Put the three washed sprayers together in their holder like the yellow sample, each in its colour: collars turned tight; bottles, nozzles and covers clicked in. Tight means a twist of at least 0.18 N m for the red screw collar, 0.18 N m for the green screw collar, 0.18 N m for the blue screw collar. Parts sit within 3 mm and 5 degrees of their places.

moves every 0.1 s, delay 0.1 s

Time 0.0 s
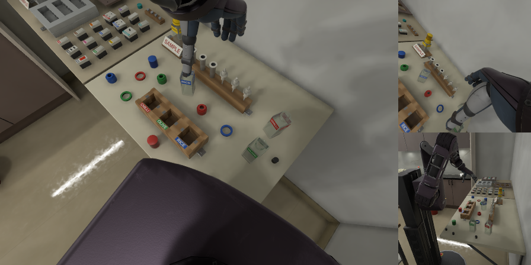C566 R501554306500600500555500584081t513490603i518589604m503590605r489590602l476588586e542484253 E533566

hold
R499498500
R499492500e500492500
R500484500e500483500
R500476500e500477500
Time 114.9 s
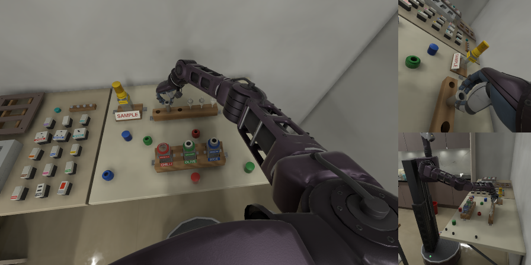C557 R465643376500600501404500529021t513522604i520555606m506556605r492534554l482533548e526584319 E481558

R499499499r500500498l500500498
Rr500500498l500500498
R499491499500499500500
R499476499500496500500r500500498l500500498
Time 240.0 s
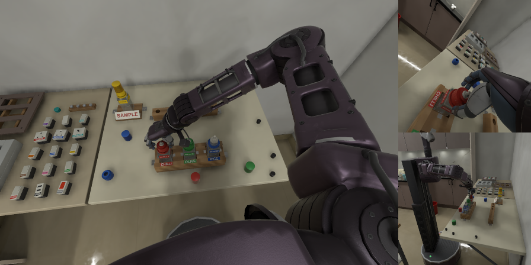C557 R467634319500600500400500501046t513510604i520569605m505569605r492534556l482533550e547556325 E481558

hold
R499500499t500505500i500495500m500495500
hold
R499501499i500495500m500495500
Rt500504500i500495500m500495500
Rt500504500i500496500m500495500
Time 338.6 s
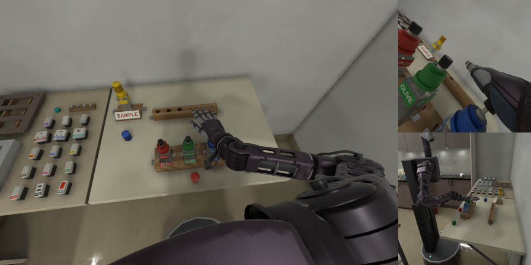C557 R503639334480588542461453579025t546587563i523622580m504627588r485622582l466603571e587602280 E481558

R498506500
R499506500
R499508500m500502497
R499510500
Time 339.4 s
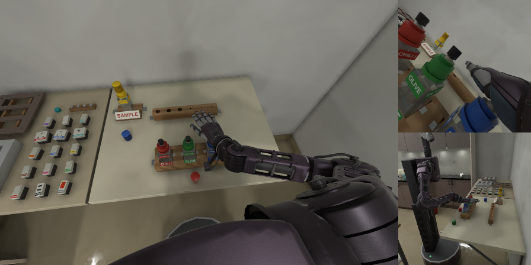C557 R503643334480589541460454579025t546587563i523622580m504627588r485622582l466603571e585604279 E481558

Rm500502497
R499511501
R499511501502501502500
hold
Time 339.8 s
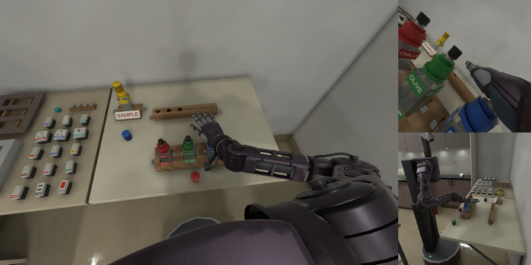C557 R503644334481589541460455580025t546587563i523622580m504626589r485622582l466603571e585604280 E481558

hold
R499495502500497501500
R499479503498491500500
R501462504495482497500
R504454499490475493500
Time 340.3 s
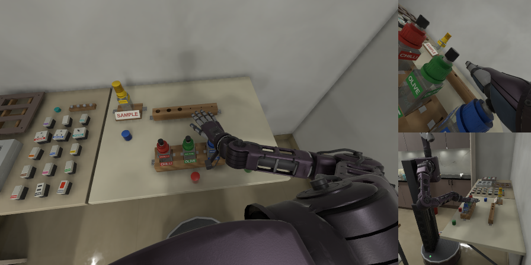C557 R503640334480591537455458579025t546587563i523622580m504626589r485622582l466603571e587600282 E481558

R509455495488473490500
R513458493489473489500
R519461490490473487500
R524465487490472486500
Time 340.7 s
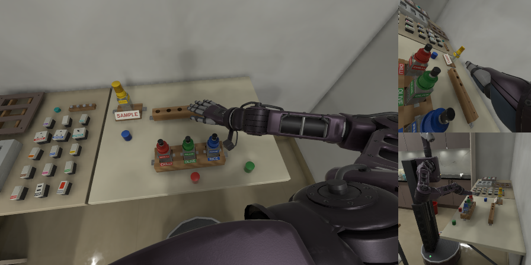C557 R507624332483597516426476562025t546587563i523622580m504626589r485622582l466603571e595577291 E481558

R521482487492474487500
R514503490494478489500
R506511494496486493500
R501506498498494497500
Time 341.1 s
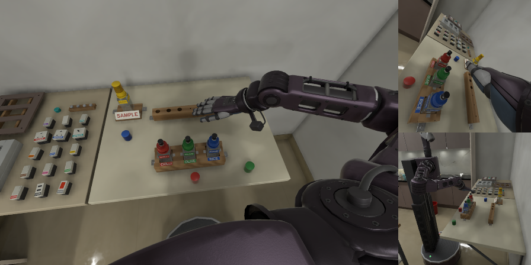C557 R515617327498600501405498532025t546587563i523622580m504626589r485622582l466603571e597566292 E481558

hold
hold
Ri500498501m500499500
Rt506496502i500496505m500498501r500499500
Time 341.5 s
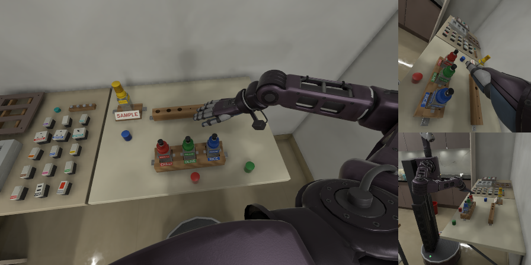C557 R516618327500600500404499529025t546587563i523622580m504627589r485622582l466603571e597566292 E481558

Rt519477514i499488512m500494505r500485512l501496504
Rt515452529i498478518m501482510r503445518l504473516
Rt491430538i498476517m501472511r505419493l512441507
Rt452423529i499482511m501472508r506430464l514436480
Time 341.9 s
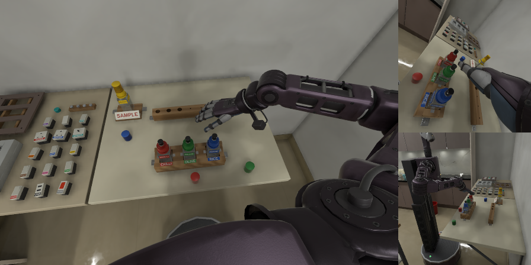C557 R516618327500600500404499529034t563568575i522610592m504618597r486603596l467596578e597566292 E481558

Ri499488506r503465459l509457465
Rt467469501l505487472
Rr500499493l504499488
R499500499t495495498r500500496l502500496
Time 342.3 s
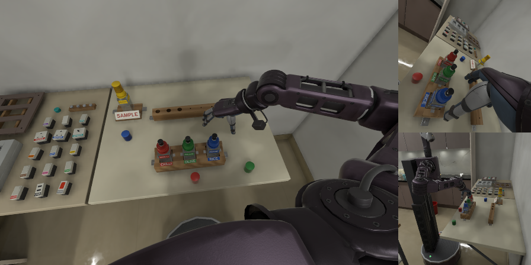C557 R516618327500600500404499529081t517492604i520590604m505590605r492534559l481533553e597566292 E481558

R500500499t497503500i500496501m500496500r500500497
R506499496500495500500t498512501i500484501m500488500
R513498492500489499500t499516501m500488500
R522509487500482500500t499513500i500488500m501488500
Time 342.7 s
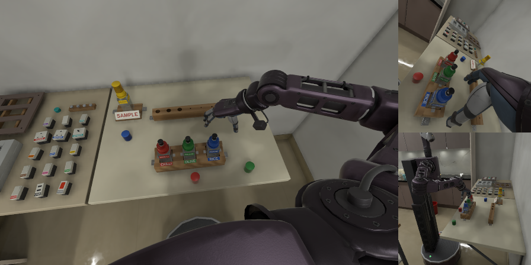C557 R518618326500600500403500525071t513497604i520579605m505582605r492534556l482532551e599565290 E481558

R529524483500478500500t500505500i500495500m501495500
R533535481500475500500t500503500i500497500m500495500
R533538481500474500500m500496500
R533539481500474500500t500502500
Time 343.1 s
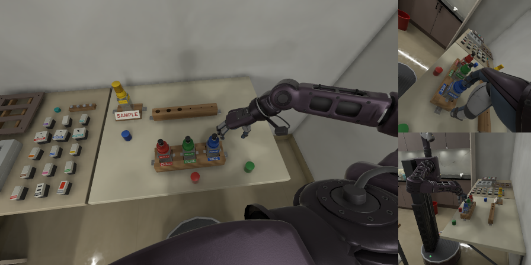C557 R528626320500600500400500499055t513506605i520572605m506575605r492534556l482532551e602563285 E481558

R533539481500474499500
R532539482501474499500m500499500
R529541483501475499500
R520539488500480500500
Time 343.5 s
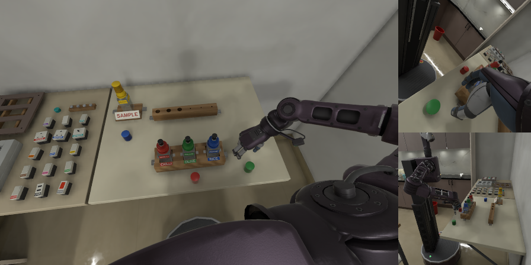C557 R543644312500600500408500460051t513508605i520571605m505571605r492534556l482532551e602566284 E481558

R509536494500486500500
R502523498500493499500
R499510499
R499501500
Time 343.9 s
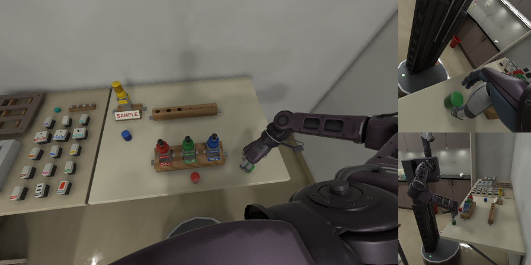C557 R547656309500600500416499446051t513508605i520571605m505571605r492534556l482532551e600572285 E481558

hold
hold
hold
R499506501t500503500i500496500m500496500
R499512501t500505500i500495500m500495500
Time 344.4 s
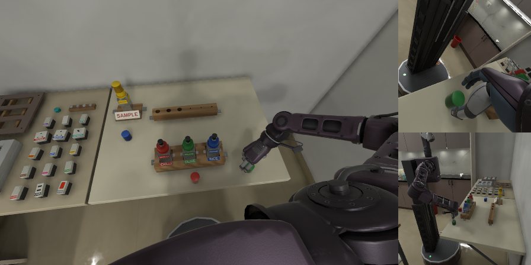C557 R547656309500600500416500446051t513508605i520571605m505571605r492534556l482532551e600572286 E481558

R499513500i500495500m500495500
R499509499t500504500i500495500m500495500
R499505499500499500500t500504500i500495500m500495500
Rt500504500i500495500m500495500
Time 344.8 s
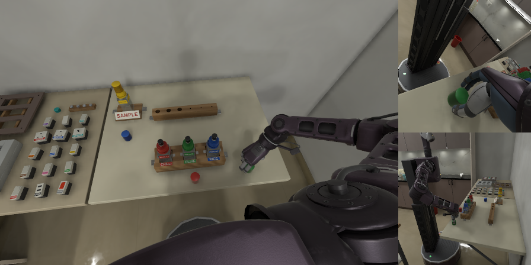C557 R547660310500600500416500446040t513512605i520565605m505565605r492534556l482532551e598575286 E481558

Rt500504500i500495500m500495500
Rt500504500i500496500m500495500
R499499500501501500500t500504500i500496500m500495500
Rt500499500i500495500m500499500
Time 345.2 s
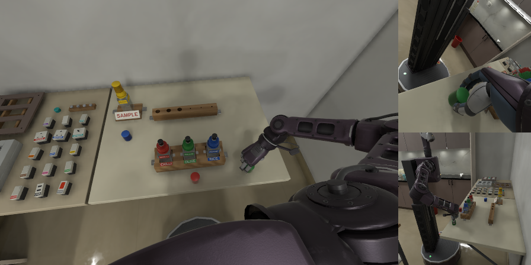C557 R547661310500600500417500445031t513516605i520560605m505560606r492534556l482532551e598576287 E481558

Rt500510498i499496499m500496498r500500499l500500499
Rt501521495i499493498m500491496r500500497l500500498
Rt502526493i499491497m499490496
R499492500t502519495i499492498m499492497l501500498
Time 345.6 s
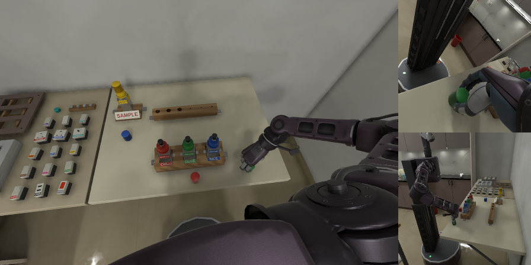C557 R547661310500600501416500446028t513517604i520558605m505558605r492534555l482532550e598575286 E481558

R498478500m500491497r500500498l501500498
R494464501500501500500t501518495r500500498
R487454501500502500500r500500498l500500498
R479450503500503500500t501521494i499490497m500490496r500500498l500500498
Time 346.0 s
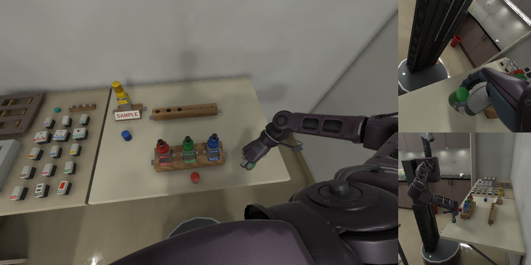C557 R545651310500600501416500446027t513518604i520558605m505558605r492533552l483532547e601569285 E481558

R471451505499503500500t502524493i499489497m499488496r500500498
R465455506499503500500t502525491i498488496m499487495r500500498l500501498e496493510
R461459507500503500500r500500498
R458461508500503500500t502525492r500501498
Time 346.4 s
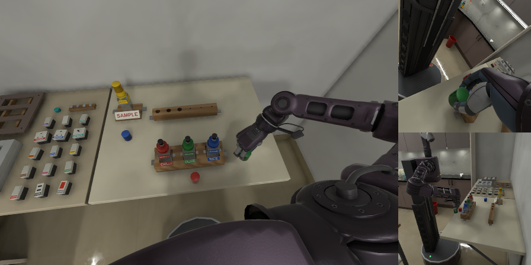C557 R536634312500600500414500449027t513519604i520558605m505558605r492533550l482533545e601566286 E481558

R457463507499503500500l500501499
R455464507499503501500
R454464508500503501500
R453465509500503501500t501525492i499488497r500501499l500501499
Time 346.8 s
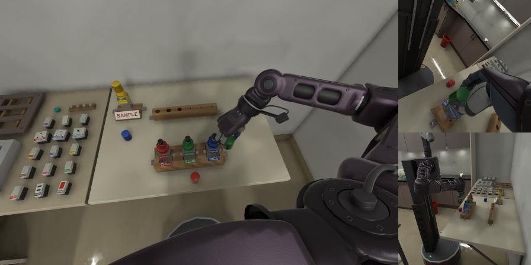C557 R517617316500600500411500453027t513519604i520558605m504558605r492534548l482534544e592568298 E481558

R452469508500503500500
R451478508500503500500
R450493508500503500500
R459513507500503500500r499501500
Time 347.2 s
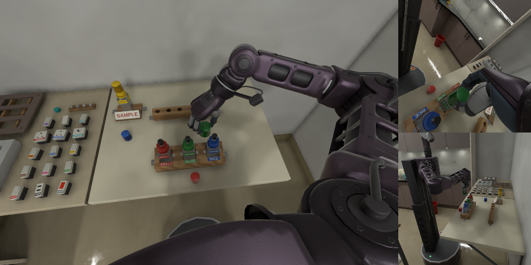C557 R500606319500600500410500457027t513519604i520558605m504558605r492535547l482535543e581570308 E481558

R475533504501503501500
R490541501501503501500
R498538499
R500526499
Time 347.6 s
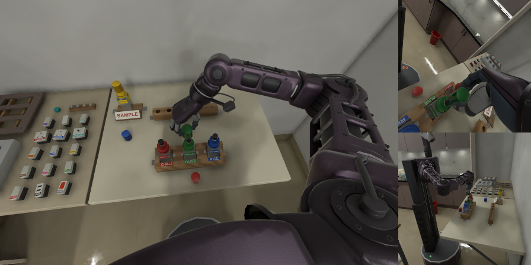C557 R489616321500600500408500460027t513519604i520558605m504558605r491536547l482535543e572576312 E481558

hold
R499503499
Re501496501
hold
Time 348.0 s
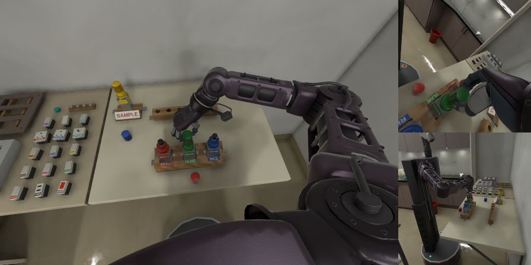C557 R489623321500600500408500461027t513519604i520558605m504558605r491536547l482535543e572579311 E481558

hold
hold
R500501499
R501502498
R500504498
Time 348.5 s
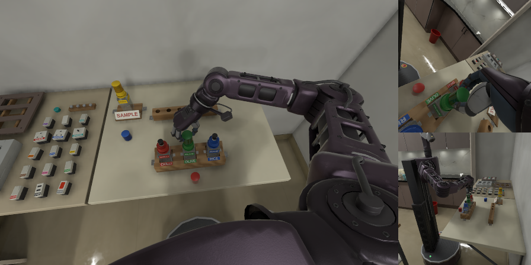C557 R489623321500600501408500461027t513519604i520558605m504558605r491536547l482535543e572578312 E481558

R500505499
R499505499
R499505499
R499506499
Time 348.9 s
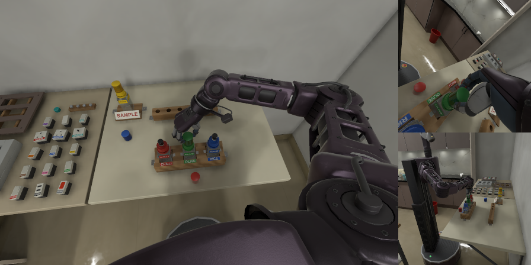C557 R489625321500600500408500461027t513519604i520558605m504558605r491536547l482535543e572579311 E481558

hold
R499500499
hold
R499500499
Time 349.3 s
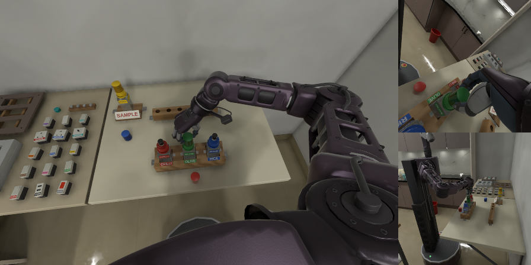C557 R489626321499600501408500461026t512519604i520558605m504558605r491536547l482535543e572580311 E481558

hold
hold
hold
R500506499
R500511499t503530488i497485495m500485494
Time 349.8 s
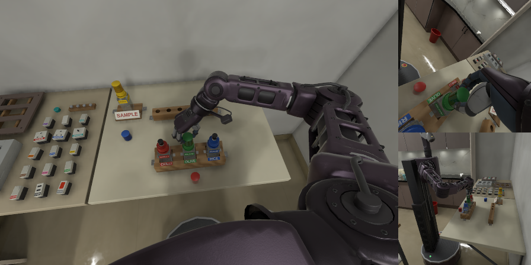C557 R489626321500600501408500461026t512519604i520558605m504558605r491536547l482535543e572580311 E481558

R500513499t504532488i497484495
R500513499
R501513500t504532487i499485495m500485494
R501512500t504533487
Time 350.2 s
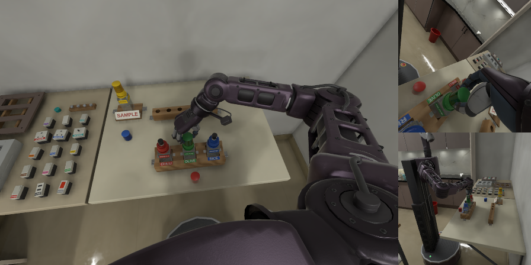C557 R489627322498600501408499461026t512518604i519557604m504557604r491536547l482535543e572581312 E481558

R500509500
R500507500
hold
hold
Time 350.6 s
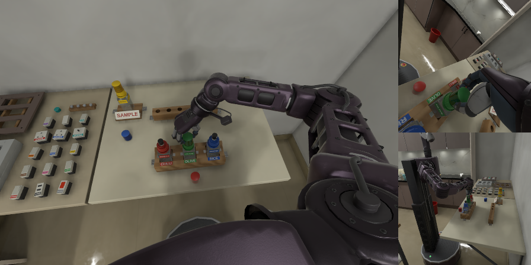C557 R489627322499600501408499461026t512519604i520556604m504557604r491536547l482535543e572580312 E481558

R500505500t504529490i498488497m500486496
R501504500500499499500t503524493i498490498m501489497r500501499
R500504500t502520494i498492498m501491497
R500504500t502517496i499493499m501492498
Rt501515497i499494499m500493498
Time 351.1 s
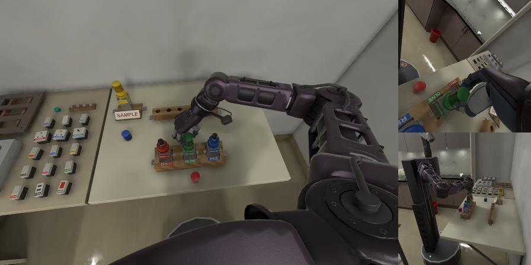C557 R489627322499600501408500460027t513519604i520558605m505558605r491536547l482535543e572580311 E481558

Rt501514497
Rt500513497m500494498
R499500500500500500500
Rt500512498i499494499
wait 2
R499500499
